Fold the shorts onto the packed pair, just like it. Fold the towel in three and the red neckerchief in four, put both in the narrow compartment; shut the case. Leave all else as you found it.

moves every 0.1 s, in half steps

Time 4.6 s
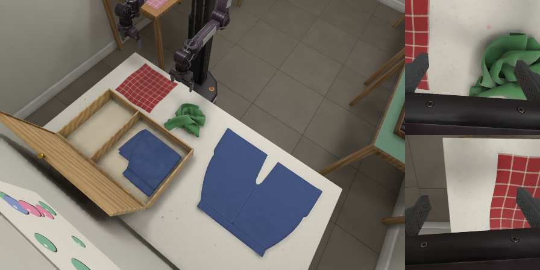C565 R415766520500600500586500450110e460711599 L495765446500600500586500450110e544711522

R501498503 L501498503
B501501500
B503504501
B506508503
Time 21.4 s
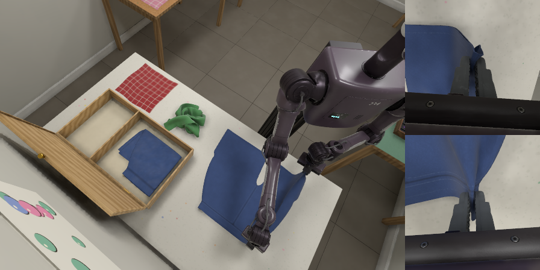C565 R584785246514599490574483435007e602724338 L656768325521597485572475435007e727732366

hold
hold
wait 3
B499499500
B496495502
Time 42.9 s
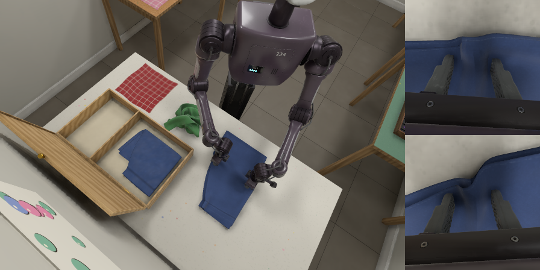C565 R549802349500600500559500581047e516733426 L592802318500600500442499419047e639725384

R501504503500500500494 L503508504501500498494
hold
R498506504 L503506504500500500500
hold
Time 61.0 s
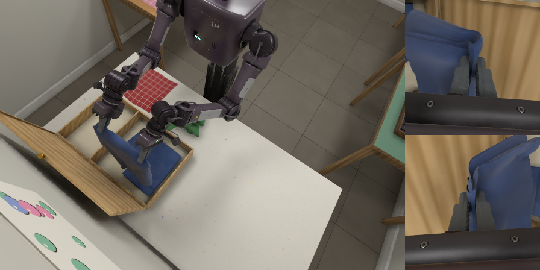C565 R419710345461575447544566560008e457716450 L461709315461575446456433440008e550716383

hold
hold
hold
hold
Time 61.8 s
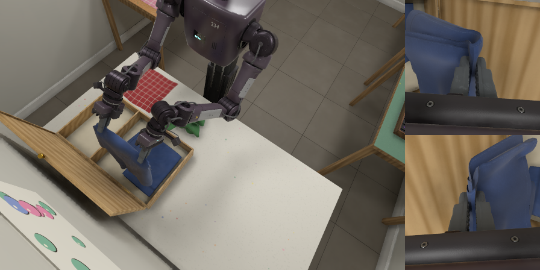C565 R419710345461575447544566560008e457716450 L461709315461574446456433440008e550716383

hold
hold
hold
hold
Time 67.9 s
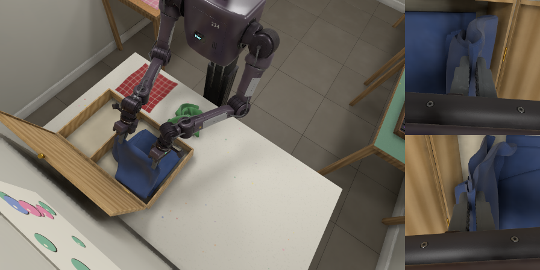C565 R426760355467584456549555568008e468727466 L468760324468584456451445432008e565726392

hold
hold
hold
hold
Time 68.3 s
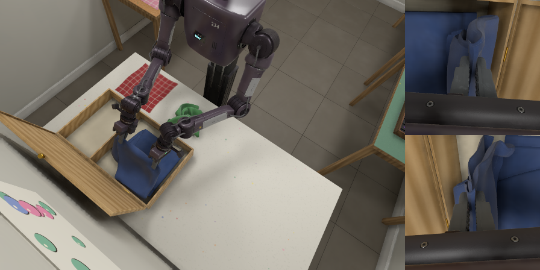C565 R426761355468584456549554568008e468727466 L468761325468584456451445432008e565726392

hold
R503496504
hold
hold
hold
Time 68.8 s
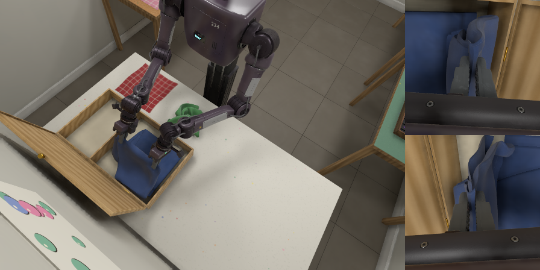C565 R426760355468584456549554568008e468727466 L468761325468584456451445432008e565726392

R502498505 L505498504
R506500510 L506498510503500499500
R512502517503500499500 L512500517504500497500
R515502523506500496500 L517500524504500497500
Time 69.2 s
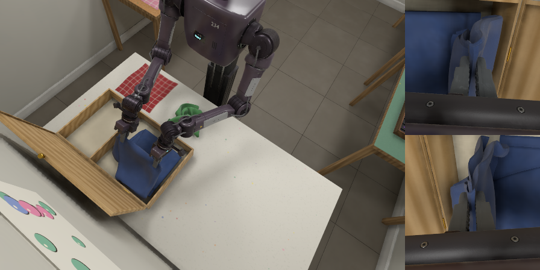C565 R427761358469585457549553569008e469728467 L469761327469585457450447431008e565726393

R517504529506502496500 L520504528504500495500
R520508532506502496500 L521508530506500496500
R523510531504500495500 L522510533506500496500
R521510530504500495500 L523512531507500495500
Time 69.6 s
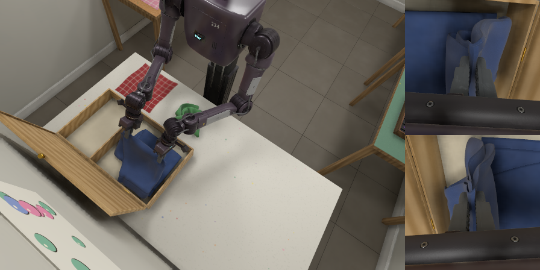C565 R432763364471587461551549571008e470729472 L474763334472588461449452429008e568728397

R521514530507500495500 L522514528507500495500
R522516528507500495500 L520516528504500495500
R520518528506500496500 L520518528504500495500
R518520527506500496500 L520518528506500496500
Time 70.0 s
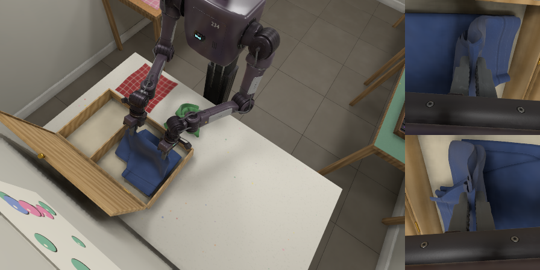C565 R436767370474590465553543573007e471731476 L478767339475590465447457427008e571729400

R518522527506500496500 L518522527506500496500
R517522524504500495500 L517522524504500495500
R517526524504502495500 L517526524504500495500
R515526523506502496500 L516526521506500496500
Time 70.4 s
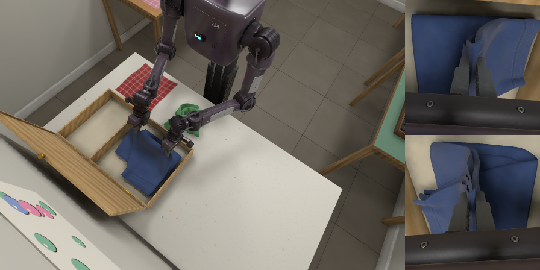C565 R439772374477592468554539574007e474732479 L481772344477592468446461425008e574731404

R515528523506500496500 L516528521506500496500
R514528520504500495500 L514528520504500495500
R514528518504500495500 L514528518504500495500
R514530518506500496500 L514530518505500498500
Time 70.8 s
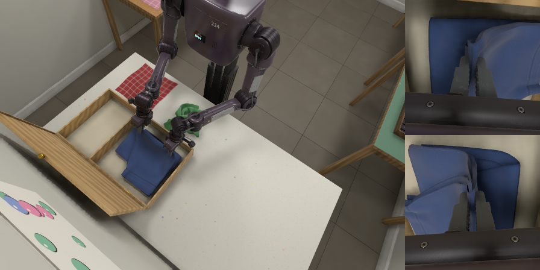C565 R443780379480594473555534576007e476732482 L485780349480594473445466424008e575731406

R510532516506500496500 L512532517505500498500e499504515
R509532513504500495500 L509532513504500497500e495502511
R508530511504500497500 L508530511504500497500
R506526510504500497500 L506526510504500497500
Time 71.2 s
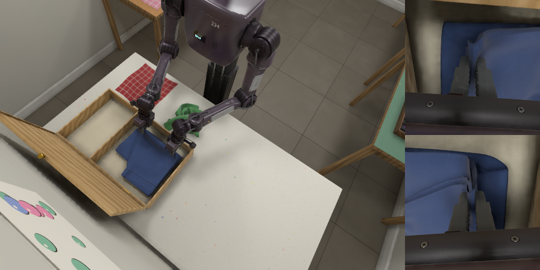C565 R444787382482595476556530577007e477732482 L487787351482595476444470423008e576732409

R504518506 L504516506
R503510504 L503510504501500498500
hold
hold
hold
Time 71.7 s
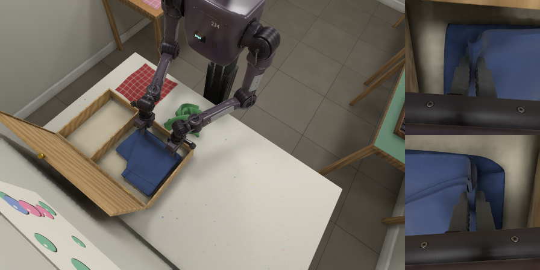C565 R445789382483596476556529577007e478732482 L487789352483596477444471422008e575732409

R501502503 L502500501
R503504504503500499500 L502504501503500499500
R503508504504500495500 L501510503504500497500
R504510502505500494500 L503512504504500495496
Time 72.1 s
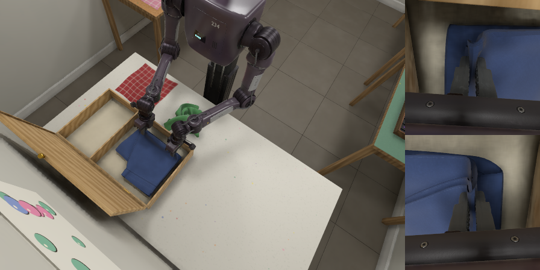C565 R445791382485596478557527578007e479732481 L487791352484596478444473422008e574732409

R505510504507500495500 L503510504507500495500
R505504504509500495511 L503504504507500495511
R504502506510500494500 L504500506507500495500
R504498506510500494523 L506500505510500494524
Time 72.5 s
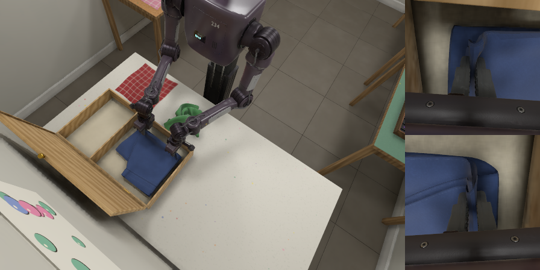C565 R445792383489598485558519580017e479732478 L487792352488598484443480421006e571732409

R505498507510500494500 L505500504511500492500
R504498506508500493518 L504500506511500492536
R505498504508500493500 L504498506510500494500
R505498504507500495503 L504496506507500495509
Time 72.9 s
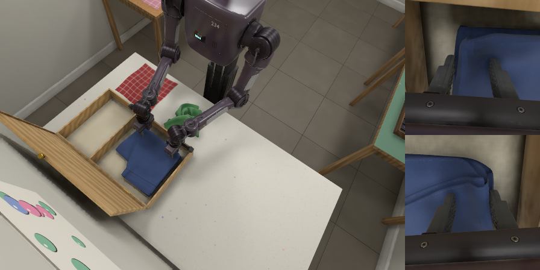C565 R446792384494599491558511581045e479731475 L488792353494599492442490419045e566731410

R504494506506500496500 L504492506504500495500
R504486506506500496500 L505486507504500497500
R504472506504500497500 L505474507504500497500
R505462507504500497500 L505464507504500497500
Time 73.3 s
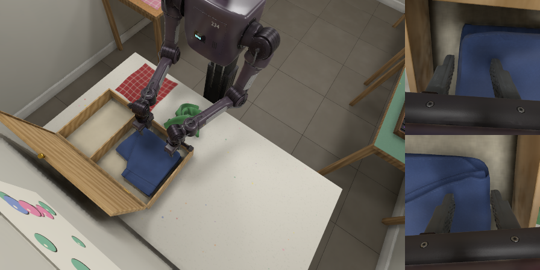C565 R447788385496600495558506581045e479731473 L489788354496600495441494419045e565731411

R505458509504500497500 L505458507504500497500
R505454507504500497500 L505454507504500497500
R507450508504500497500 L505448507504500497500
R505444507504500497500 L507444508504500495500
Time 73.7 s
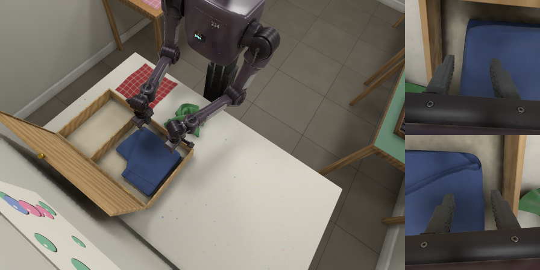C565 R448777386498600497558503581045e479731473 L490777356498600498441497419045e563731412

R505444509504500497500 L507444508504500497500
R505448507504500497500 L505448509504500497500
R505462507e487498491 L505464507
R505476504503500499500e487498494 L503476504
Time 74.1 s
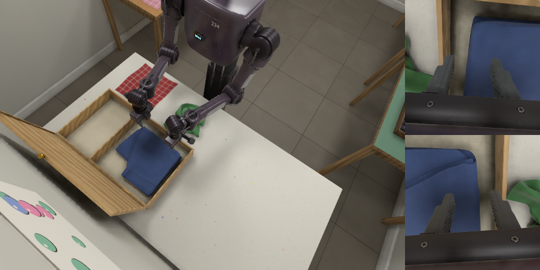C565 R449768388500600500558500581045e477731472 L491768357500600500441500419045e560731413

L501488503
R502496501
R501498503
hold
hold
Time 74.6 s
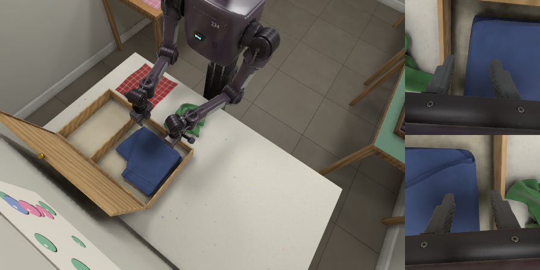C565 R449767388500600500558500581045e477731472 L491767357500600500441500419045e560731413

R505500504499504502500 L505498504
R512500508496510503500 L507498508
R522500513494516504500 L512500512
R531500519492522503503 L516500517500502500500
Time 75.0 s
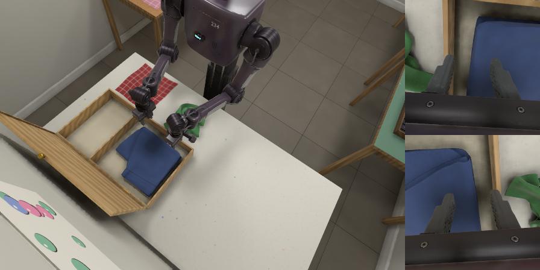C565 R452767390498600497566503575045e477731475 L493767359500600500441500419045e561731415

R534500521489528504500 L521500521500504500500
R536502522489530504504 L523502525500504500503
R538504523489532504500 L525504526503502499500
R536506522488532501506 L525506526503502499500
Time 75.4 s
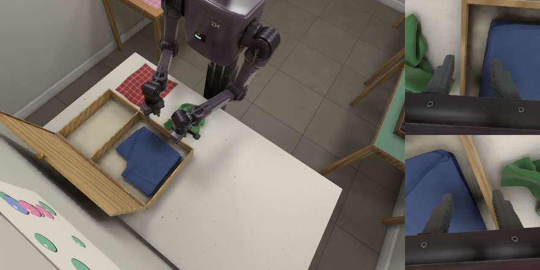C565 R460768394494599489582511557051e477733486 L498768364500600501439501421046e565732419

R533506519488532501500 L525506526501504498500
R534506517488532501500 L525508526501504498500
R531508515489532499500 L525508526503504499500
R530510512488532496503 L527508527503504499500
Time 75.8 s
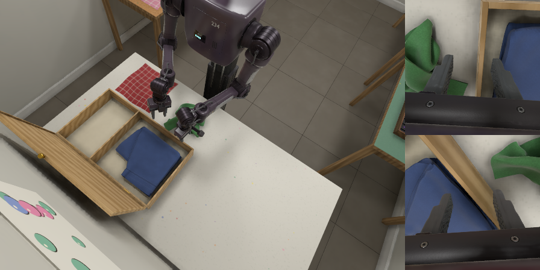C565 R467770398490598483593515533054e475732494 L503770370501600502437502423048e570733425

R528510511488530496500 L527510527501504498500
R524512510490530497500 L527512527501504498500
R523516507489530495500 L527516527503504499500
R522520504489530495503 L527520527503506499500
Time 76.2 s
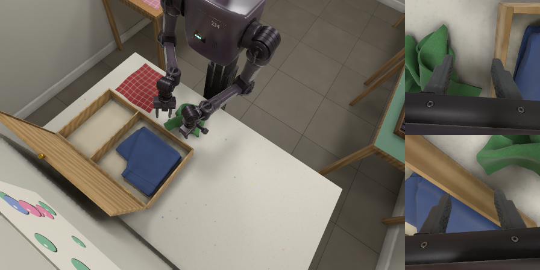C565 R472773399489597477599513509057e474731499 L509773375502600503434504425048e575733430

R521528503487530494500 L531528528504506497500
R519540503488530492500 L531538528504506497500
R521548502487530491500 L531548528504506497500
R518552500486528493500 L531552528505506498500
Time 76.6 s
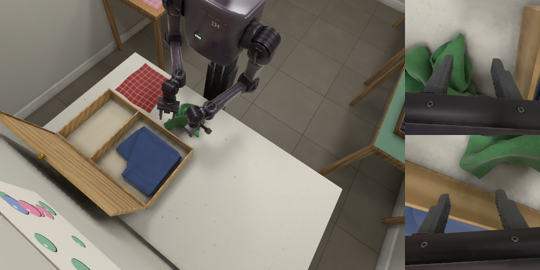C565 R477783399489595470599507485057e483732503 L516782382505600506431508428048e582732435

R513552500486526493500e590494513 L527550527505504498500
R511548501488522492503 L524544523504504497500
R508534502492516494500 L519532516
R504520500495510497500 L509520509500502500500
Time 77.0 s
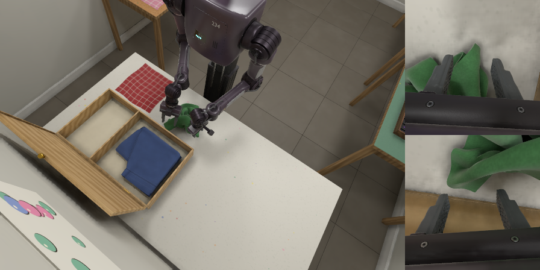C565 R479792399489593465596501471060e499730505 L520791386506599508429510430048e586731437

R502508501 L504508506500502500500
hold
hold
hold
hold
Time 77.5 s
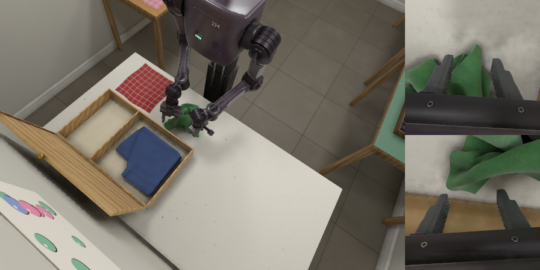C565 R479793399488593465595500469060e500730505 L520792386506599508428510431048e587731437

R500504500 L500504500
R499510497500500500497 L500510500501500498500
R499516493 L499516502503500499500
R498522490 L501522503503500499497
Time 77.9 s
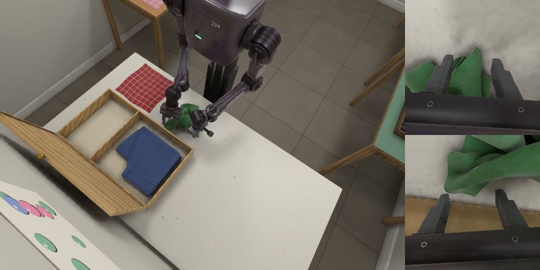C565 R478796398488593465595500469057e501730503 L520795386507599510429512431048e586731436

R498524490 L501526503503500499500
R498524490498498499500 L500524500501500498500
R499518493 L500518500501500498500
R499512497 L501512503
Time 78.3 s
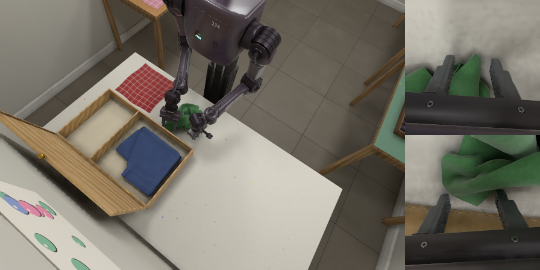C565 R478800396489593464595500470057e502730501 L520800386508599511429513431045e586732435

R501504498500500500497
L499500502500500500500
hold
hold
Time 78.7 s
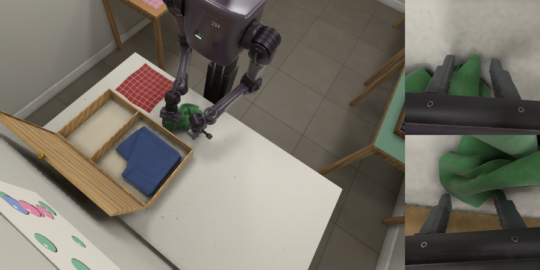C565 R478801395489593464595500470054e502730500 L520800386508599511429514431045e585732434

hold
hold
hold
R499500502
hold
hold
L502500501500500500494
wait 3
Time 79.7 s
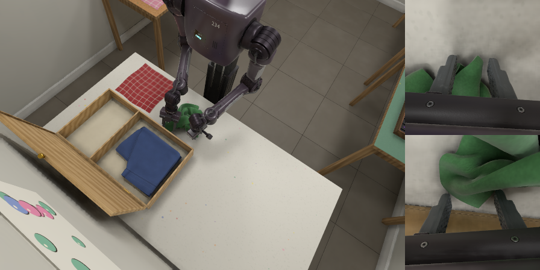C565 R478801395489593464595500470054e502730500 L520801386508599512429514431039e585732434

L499498502500500500493
hold
hold
L501500503500500500493
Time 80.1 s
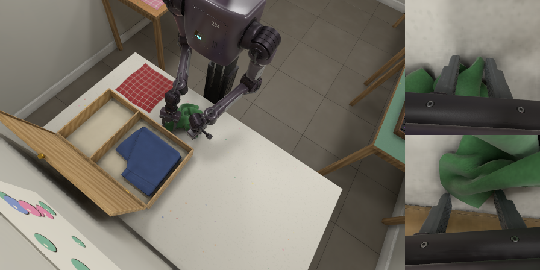C565 R478801395489593464595500470054e502730500 L520800386508599512429514431032e585732434

hold
hold
hold
L502498501500500500494
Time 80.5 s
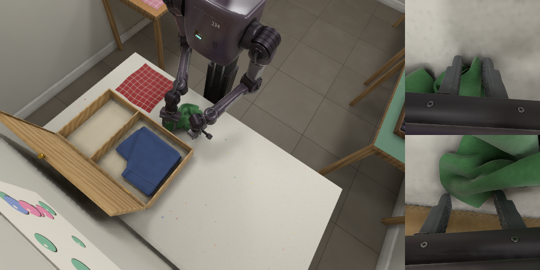C565 R478801395489593464595500470054e502730500 L520801386508599512429514431025e585732435

hold
hold
hold
L499500502500500500493
hold
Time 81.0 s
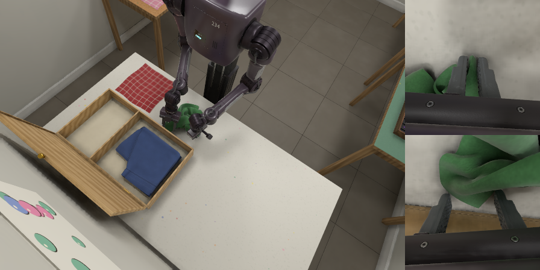C565 R478801395489593464595500470054e502730500 L520801386508599512429514431012e585732435

hold
hold
L501498503498500499496
hold
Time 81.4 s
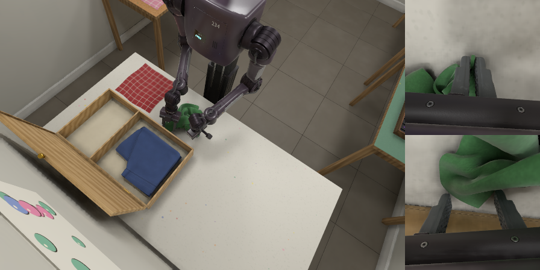C565 R478801395489593464595500470054e502730500 L520800386509599511429514431007e585732434

hold
hold
L500498500500500500495
hold
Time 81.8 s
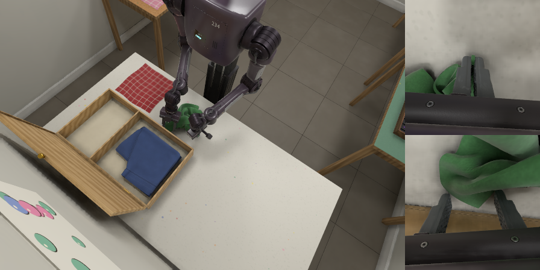C565 R478801395489593464595500470054e502730500 L520800386509599511429514431003e585732434

L501500503
L501500503
hold
hold
hold
hold
R500500500
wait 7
R499502502499500502494
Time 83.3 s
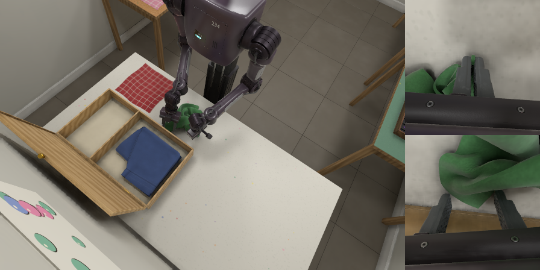C565 R478801395489593464595500470054e502730500 L520800386509599511429514431003e585732434

hold
R501500503
hold
hold
